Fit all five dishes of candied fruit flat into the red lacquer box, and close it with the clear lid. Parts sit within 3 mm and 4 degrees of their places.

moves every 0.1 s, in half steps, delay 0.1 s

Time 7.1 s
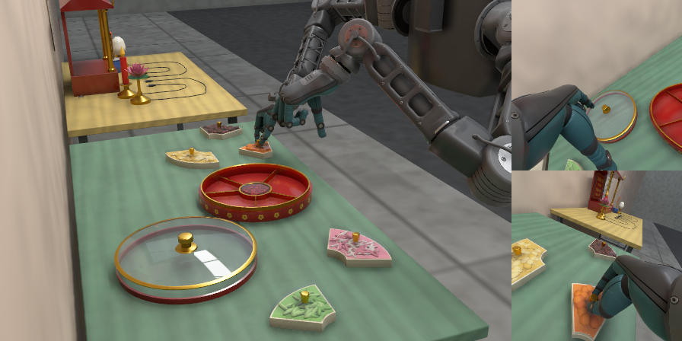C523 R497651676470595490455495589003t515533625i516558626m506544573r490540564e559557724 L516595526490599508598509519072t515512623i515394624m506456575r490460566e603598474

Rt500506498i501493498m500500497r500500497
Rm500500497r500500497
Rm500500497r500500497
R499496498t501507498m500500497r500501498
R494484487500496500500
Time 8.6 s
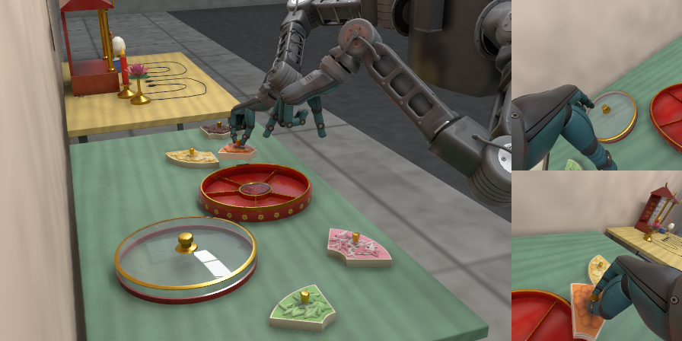C523 R480636628478595478420495559004t515532624i517558625m506545563r490543556e533557704 L516595526490599508598509520072t515512623i515394624m506456575r490460566e603598474

R459500391498470501500
R466506406498474501500t502514496
R473512425500478500500
R482512450500486500500
R489510471498492501500
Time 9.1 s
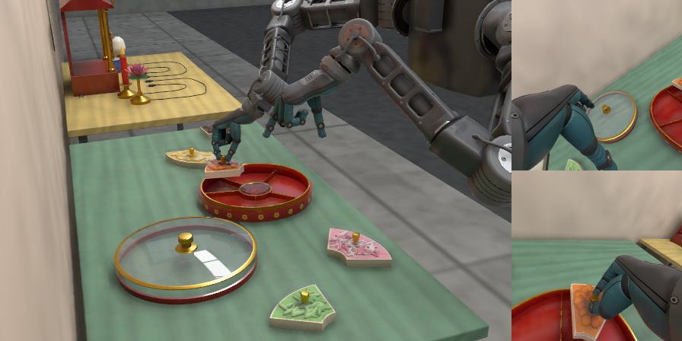C523 R471637604483595473409495540004t515533624i516558626m506545563r490543556e523559689 L516595526490599508598509520072t515512623i515394624m506456575r490460566e603598474

R494506487498496501500
hold
hold
hold
hold
hold
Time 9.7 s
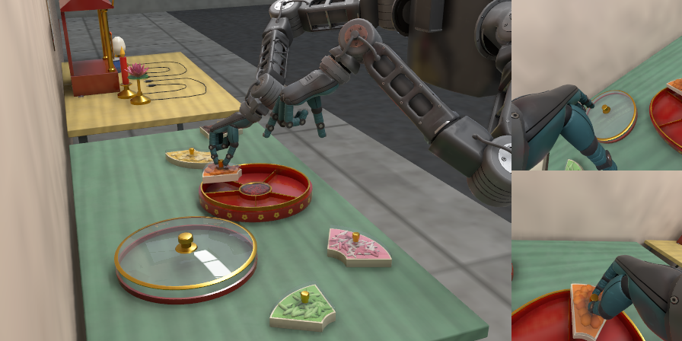C523 R471638602483595472408495539004t515533624i516558626m506545563r490543556e522559688 L516595526490599508598509519072t515512623i515394624m506456575r490460566e603598474

R503500501500504500500
R503504501500508500500e496496493
R503508501
R500510500500502500500
R500510500
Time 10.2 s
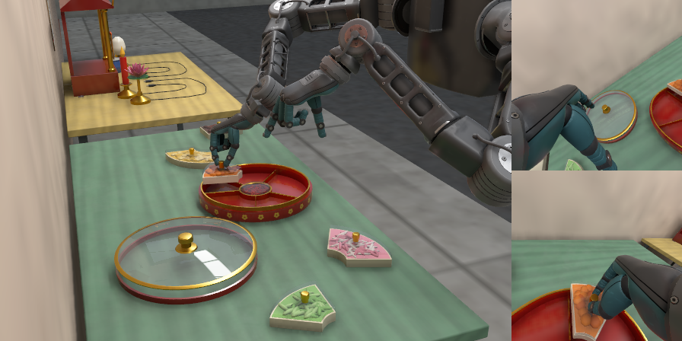C523 R471640603482595473409495542004t515533624i516558626m506545563r490543556e521560686 L516595526490599508598509519072t515512623i515394624m506456575r490460566e603598474

R500510500
R500512500
R500512500
R498510501
R497510502
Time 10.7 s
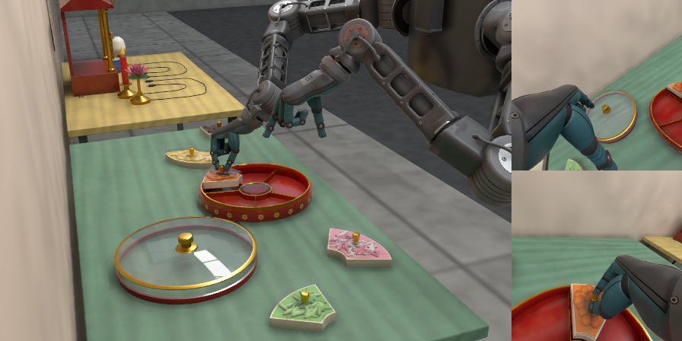C523 R471643603482595473409495542004t515533624i516558626m506545563r490543556e521561686 L516595526490599508598509519072t515512623i515394624m506456575r490460566e603598474

R496510500
R497510499
R500510500
R501510502
R500510500
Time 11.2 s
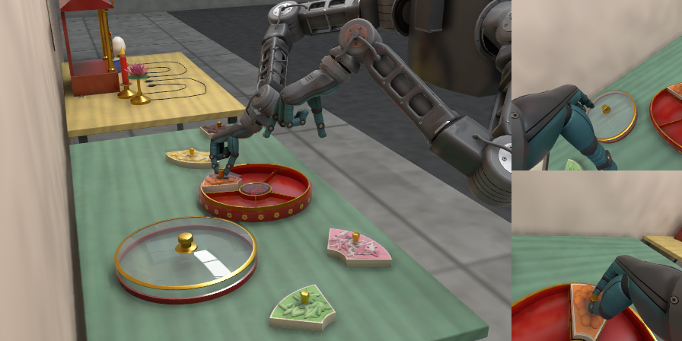C523 R470646603482595473409495542004t515533624i516558626m506545563r490543556e521563685 L516595526490599508598509519072t515512623i515394624m506456575r490460566e603598474

R500510500
R500510500
R500510500
R500508500
hold
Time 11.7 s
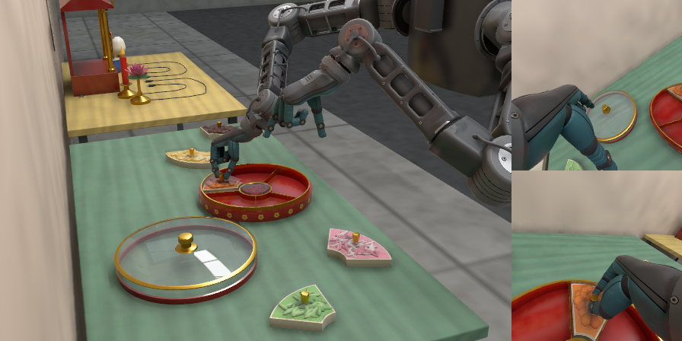C523 R470648603482595473409495542004t515533624i516558626m506545563r490543556e521564684 L516595526490599508598509519072t515512623i515394624m506456575r490460566e603598474

hold
R500502500t501508498i501492498
R500500500t500501500i500499500
R500498500t500498500i500502500
R500496500t500496500i500504500
R500490500t500491499i499510499m500500502r500499502
R500482500t500490500i499512500m500498504r500499505e498486501
R500466500504502502500t500494500i499508500m500497505r500499505e497476502
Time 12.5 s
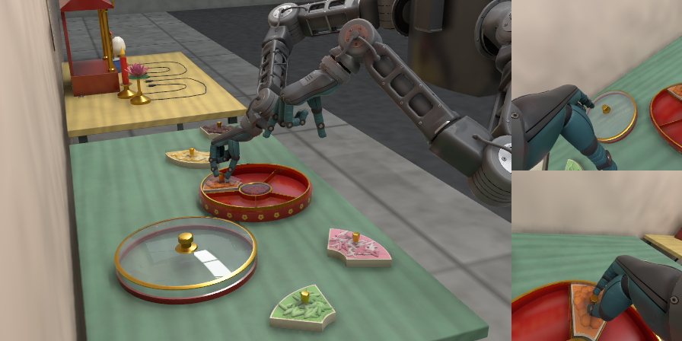C523 R471647603482595473409495542015t515526624i515566625m506545564r490543557e521563685 L516595526490599508598509519072t515512623i515394624m506456575r490460566e603598474

R498450501507502507500i500503500m500500505r500499505
R496444509513500513500t500501500m500501506r500499505
R491446523520498516500m500500503r500498504
R480456546522490517500m500500502
R468472568524484518500m500500502e521476544
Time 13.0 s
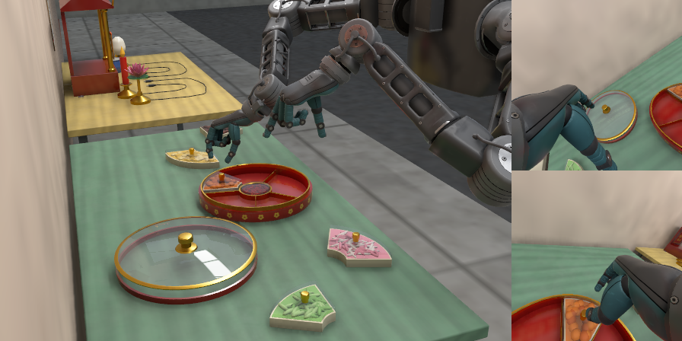C523 R469633607473595484410481540020t515522624i515571625m506543572r490540565e522557688 L516595526490599508598509519072t515512623i515394624m506456575r490460566e603598474

R458486591521478515500e534478561
R453496601520474509500e546484572
R451502605519474504500e551486572
R451506605520474501500e548486560
R449518602526474493500e541498545
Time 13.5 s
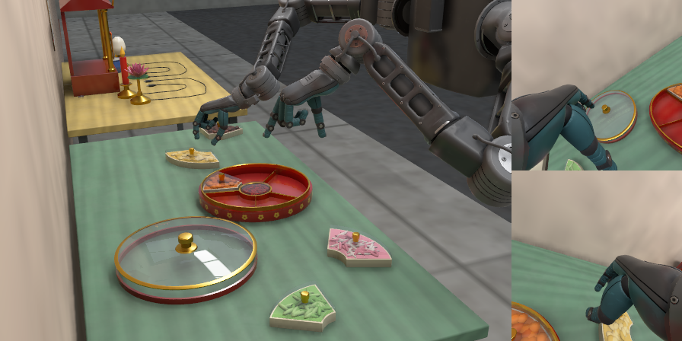C523 R457631633466594496407467514020t515523624i515571625m506543574r490540566e534552705 L516595526490599508598509519072t515512623i515394624m506456575r490460566e602598474

R448528600533476481500e522500524
R452536585540480474500e499500498
R461536565541486471500e478504476
R475534542534490476500
R485522524524494482500
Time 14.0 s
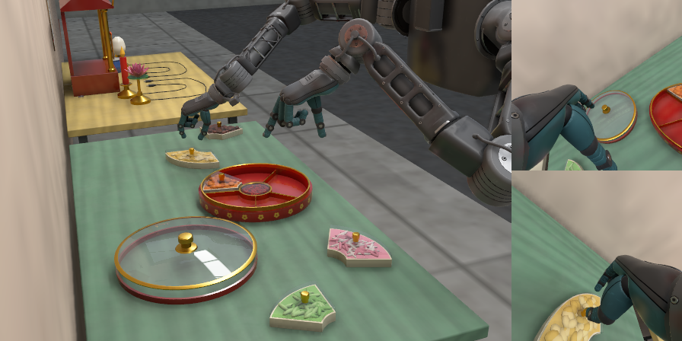C523 R445640657485596523401488488020t515523624i515571625m506543574r490540566e533552705 L516595526489599508598509520072t515512623i515394624m506456575r490460566e603598474

R493510512515498490500
hold
hold
hold
hold
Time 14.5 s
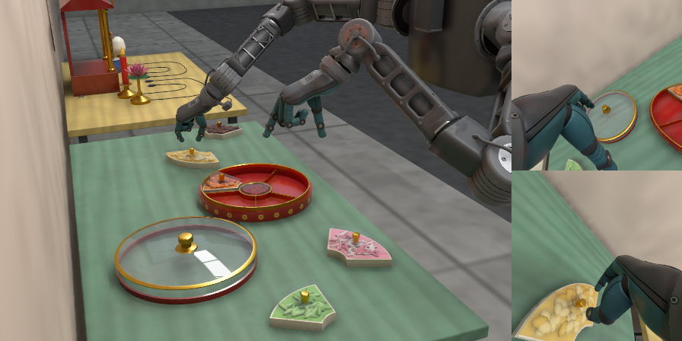C523 R444642659491594531401495486020t515523624i515571625m506543574r490540566e531552702 L516595526490599508598509519072t515512623i515394624m506456575r490460566e603598474

R500514500t500505500i500495500
R501528502
R501534502i500495500
R500532500t500504500i500494500
R500524500
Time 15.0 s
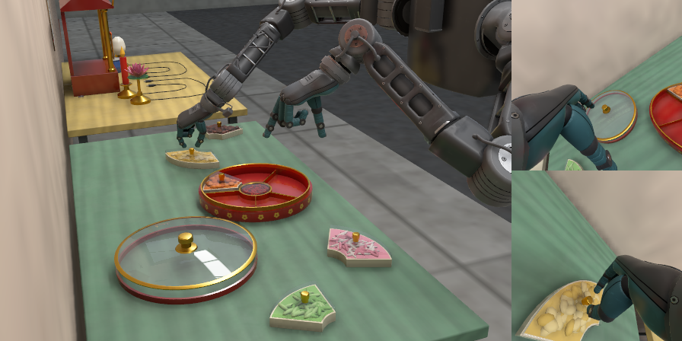C523 R444648660491594531401495486011t515528624i515565626m506543574r490540566e530555701 L516595526490599508598509520072t515512623i515394624m506456575r490460566e603598474

R502516499t500504500i500494500
R500508500t500504500i501494500
Rt500504500i501494500
Rt500499500i500498499
Rt501505499i501494498
Rt501511497i502489496m500500497r500500497
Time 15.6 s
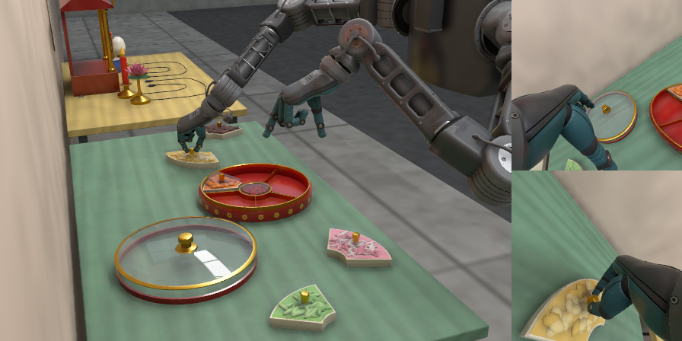C523 R444650660491594531401495486005t515531624i516559626m506543574r490540566e529556700 L516595526490599508598509519072t515512623i515394624m506456575r490460566e603598474

Rt501515495i502486495
Rm500500497r500500497
Rt501514496i502486495m500500497r500500497
R502498499m500500497
R506488494500496500500m500500497r500500497
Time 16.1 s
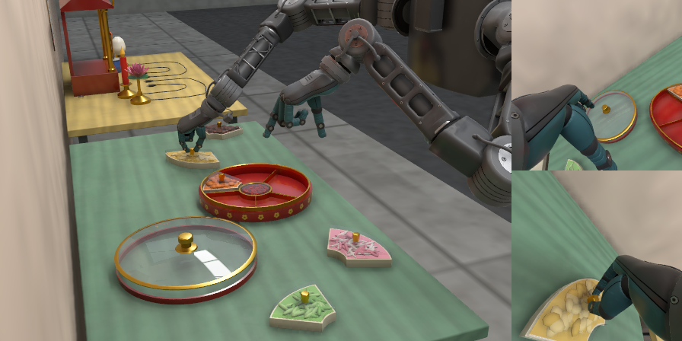C523 R445650660491594531401495486003t515533624i516558625m507544569r490540561e529556700 L516595526490599508598509519072t515512623i515394624m506456575r490460566e603598474

R512472490500488500500
R526452481500476500500m500500497r500501497
R538438471498464501500
R548432464498456501500m500500497
R555434460500450500500r500501499
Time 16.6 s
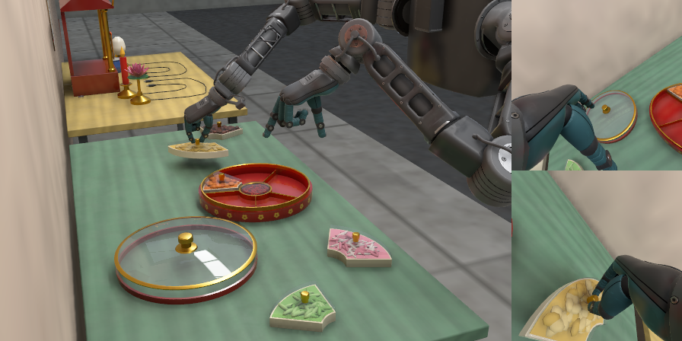C523 R453637653482595528408494461003t515533624i516558625m507544565r490541557e538551710 L516595526490599508598509519072t515512623i515394624m506456575r490460566e603598474

R556446457500448500500
R556464457499448498500m500501498r500501499
R557482456499446498500
R559494458500446500500
R557498459500448500500
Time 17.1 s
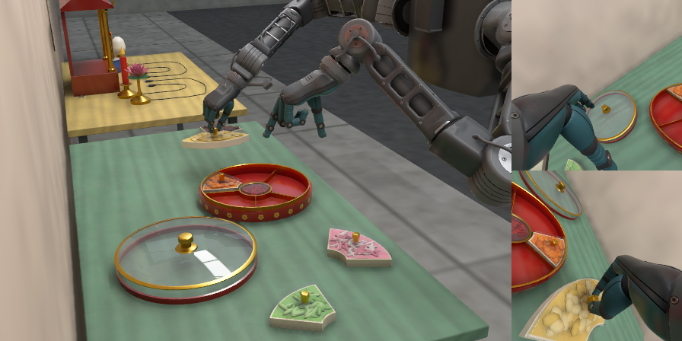C523 R468629641471594516438495422004t515533624i516558625m507545562r490542556e548550718 L516595526490599508598509519072t515512623i515394624m506456575r490460566e603598474

R554500458499448498500e513504509
R554500458499448498500e510504505
R554498458500448500500e505502504
R557498459500446500500e500502500
R555500460500446500500e498504497
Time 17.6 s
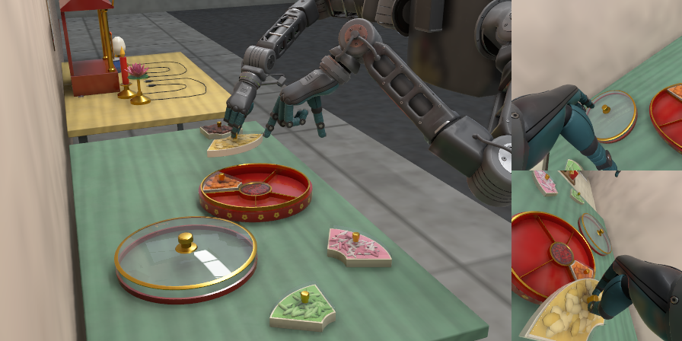C523 R483629629467595501483495402004t515533624i516558625m507545562r490542556e550551719 L516595526490599508598509519072t515512623i515394624m506456575r490460566e603598474

R554500458500448500500
R554500458499448498500
R556500457499446498500
R554500458500446500500t502515495r500501500
R554500458500446500500
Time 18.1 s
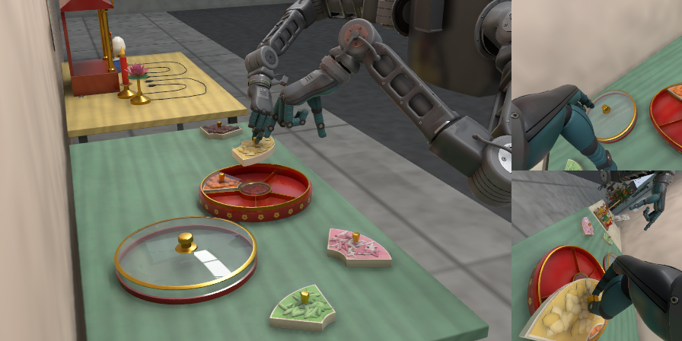C523 R498629617471595485532495406004t515533624i516558625m507545562r490542556e545552716 L516595526490599508598509520072t515512623i515394624m506456575r490460566e603598474

R554504458500448500500
R554514458500448500500
R551524458499448498500e455506460
R544528465499456498500
R534528471500466500500
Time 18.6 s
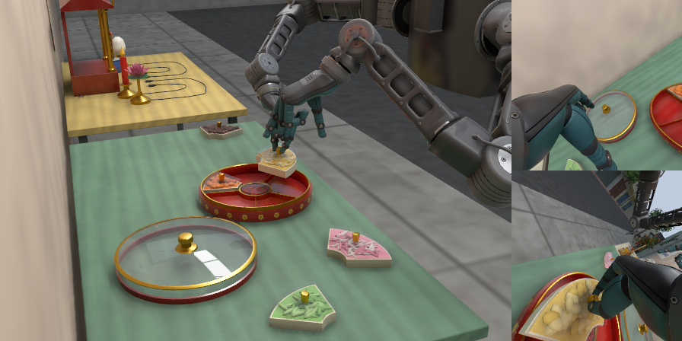C523 R512634605481595473572495431004t515533624i516558625m507545562r490543556e535554707 L516595526490599508598509520072t515512623i515394624m506456575r490460566e602598474

R524526482500476500500
R514518489500486500500
R505508497500494500500
hold
hold
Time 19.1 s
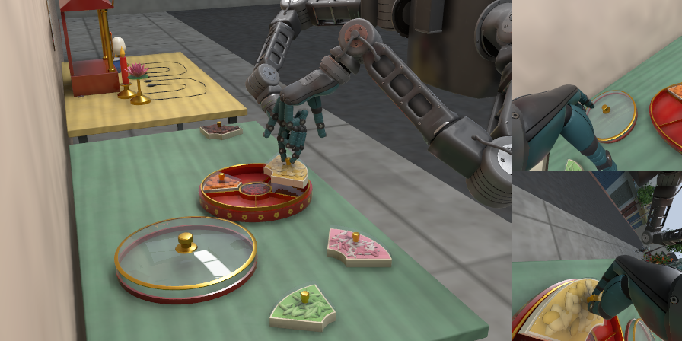C523 R516638602485595471580495440004t516533624i516558625m507545562r490543556e531556702 L516595526490599508598509519072t515512623i515394624m506456575r490460566e602598474

R500498500
R500500500
R497504499501498502500
R497508499500494504500
R497510499500494504500
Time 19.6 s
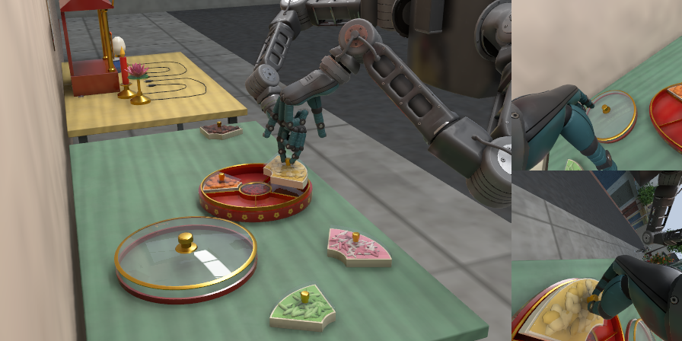C523 R516639602484594471581496442004t516533624i516558625m507545562r490543556e531556702 L516595526490599508598509519072t515512623i515394624m506456575r490460566e602598474

R497510499
R500510500
R500510500
R503510501
R503508501
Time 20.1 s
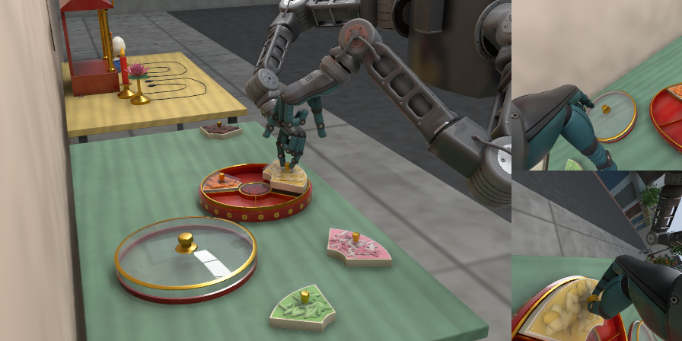C523 R515642602484594471582497443004t516533624i516558625m507545562r490543556e530558701 L516595526490599508598509519072t515512623i515394624m506456575r490460566e602598474

R504508502
R501510502
R500512500
R500510500
R500510500
